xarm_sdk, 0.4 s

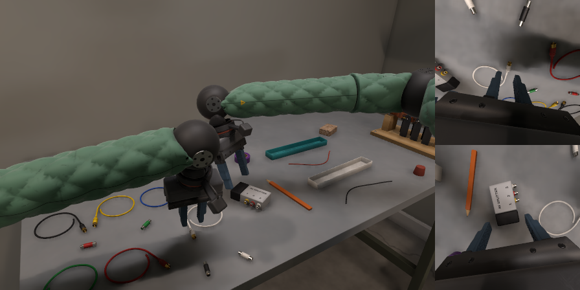R 698 -116 875, -29 -19 -94, -56 83 0, 72. L 589 43 872, 24 -1 -97, 3 100 0, 27. Camera 84 183 1305, 83 -33 -44, -37 -93 0
right.set_servo_cartesian([697.6, -116.1, 875.3, 179.8, -20.3, -146.1])
right.set_gripper_position(556)
left.set_servo_cartesian([589.2, 42.9, 871.6, 180.0, 13.8, 178.4])
left.set_gripper_position(205)

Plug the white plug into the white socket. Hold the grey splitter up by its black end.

right.set_servo_cartesian([690.2, -122.1, 842.0, 179.8, -20.2, -146.1])
left.set_servo_cartesian([593.7, 42.9, 837.9, 180.0, 13.8, 178.5])
